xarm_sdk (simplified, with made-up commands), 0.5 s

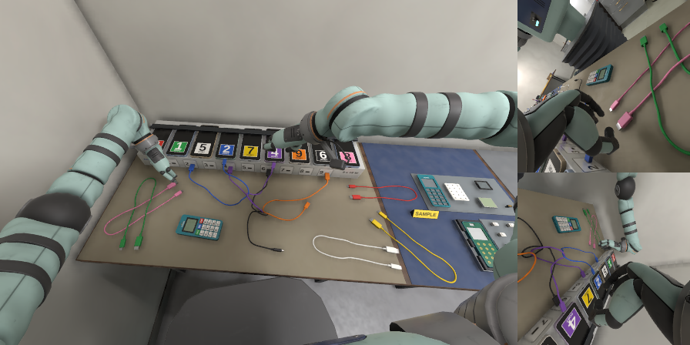R 470 -126 964, 42 -7 -91, 17 99 0, 13, tips 14 22 91, 15 57 92, 5 36 63. L 541 218 804, 6 -9 -99, 81 59 -1, 13, tips 14 -21 91, 14 -57 92, 5 -37 63. Base. Head -9 46. Camera 154 -12 1328, 57 -10 -82, -15 -99 2
right.set_servo_cartesian([470.3, -125.8, 964.2, 179.7, 25.1, 170.1])
right.set_gripper_position(132)
right.move_thumb(14.2, 21.7, 90.6)
right.move_index(14.6, 57.4, 91.7)
right.move_middle(5.0, 36.4, 62.5)
left.set_servo_cartesian([540.6, 218.1, 803.6, -179.7, 6.2, 125.9])
left.set_gripper_position(140)
left.move_thumb(14.2, -21.2, 90.8)
left.move_index(14.2, -57.4, 91.5)
left.move_middle(5.2, -36.7, 62.5)
base.move(0.0, 0.0, 0.0)
head.move(-8.5, 45.7)

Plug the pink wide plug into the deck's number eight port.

right.set_servo_cartesian([470.5, -125.6, 963.9, 179.8, 25.1, 170.1])
right.set_gripper_position(131)
right.move_thumb(14.2, 21.6, 90.7)
right.move_index(14.7, 57.0, 92.2)
right.move_middle(5.1, 36.4, 62.0)
left.set_servo_cartesian([534.7, 221.1, 791.8, -179.7, 6.1, 125.9])
left.move_thumb(14.2, -21.0, 90.8)
left.move_index(13.9, -57.4, 91.5)
left.move_middle(5.2, -37.4, 62.9)
base.move(0.1, 0.0, 0.0)
